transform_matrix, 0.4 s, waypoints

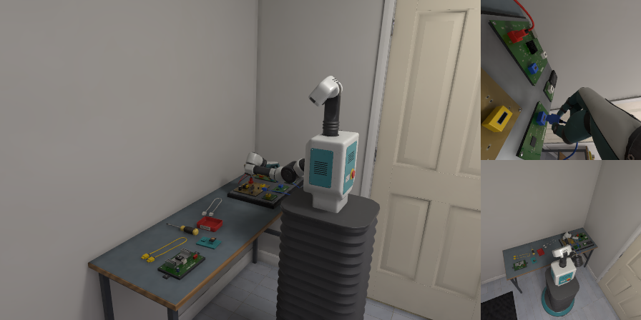R 464 -478 107, -56 -19 -81, 0 -97 23, 5, tips 17 32 124, 16 61 125, 6 45 62, -10 43 56, -22 42 51. Base. Camera -448 1356 888, 52 -80 -31, -84 -55 1
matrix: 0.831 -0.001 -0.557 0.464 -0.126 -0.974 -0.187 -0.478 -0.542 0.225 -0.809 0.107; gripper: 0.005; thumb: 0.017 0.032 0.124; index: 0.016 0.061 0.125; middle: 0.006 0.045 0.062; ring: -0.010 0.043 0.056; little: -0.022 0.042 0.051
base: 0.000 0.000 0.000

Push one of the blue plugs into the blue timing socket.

matrix: 0.834 0.001 -0.552 0.464 -0.124 -0.974 -0.189 -0.478 -0.538 0.226 -0.812 0.101; gripper: 0.000; thumb: 0.018 0.046 0.120; index: 0.018 0.046 0.120; ring: -0.010 0.044 0.055
